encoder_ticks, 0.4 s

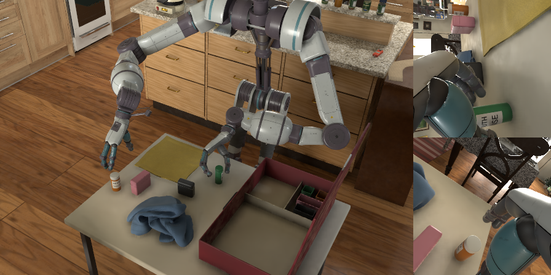R joints 59 50 -57 100 -141 66 -134, 749 -269 150, 0 0 -100, 100 0 0, 119, tips 21 -14 152, 30 130 154, 6 130 155. L joints 34 36 -70 124 -23 -81 13, 515 73 55, 54 54 -64, -71 71 0, 60, tips 21 -18 153, 30 -98 154, 6 -98 154. Torso joints 552. Base. Camera 1819 787 1360, -69 -41 -60, -52 86 1
2721,2614,1405,3181,445,2802,523,119,21,-14,152,30,130,154,6,130,155,2429,2457,1253,3463,1781,1127,2200,60,21,-18,153,30,-98,154,6,-98,154,552,0,0,2048

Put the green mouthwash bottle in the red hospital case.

2721,2614,1405,3181,445,2802,523,119,21,-14,152,30,130,154,6,130,155,2426,2455,1271,3467,1807,1121,2215,60,21,-17,153,30,-98,154,6,-97,154,552,0,0,2048
